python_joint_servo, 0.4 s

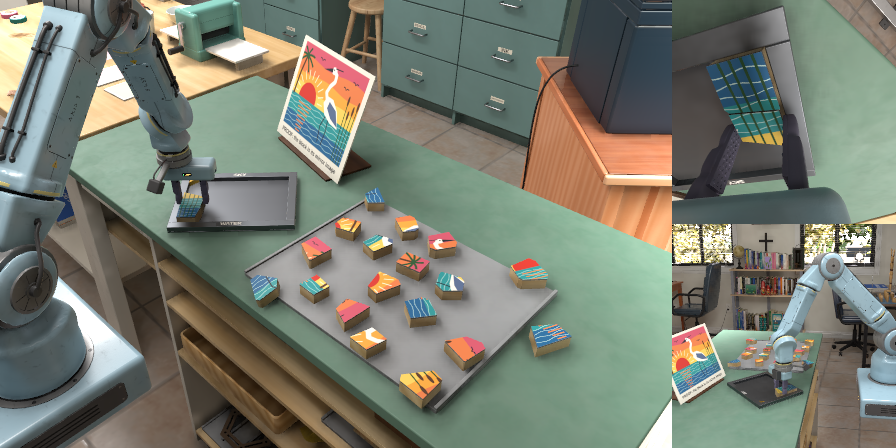R joints -18 38 11 115 -23 33 -13, 473 203 33, 0 0 -100, -69 72 0, 43. Torso joints 463. Base. Camera -91 -781 754, 58 56 -59, 69 -73 -1
arm.servo_j([-0.317, 0.657, 0.186, 2.011, -0.396, 0.571, -0.220])
arm.gripper.move(0.043)
torso.move(0.463)
base.move(0.000, 0.000, 0.000)

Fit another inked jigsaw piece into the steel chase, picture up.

arm.servo_j([-0.319, 0.658, 0.185, 2.010, -0.396, 0.575, -0.218])
arm.gripper.move(0.058)
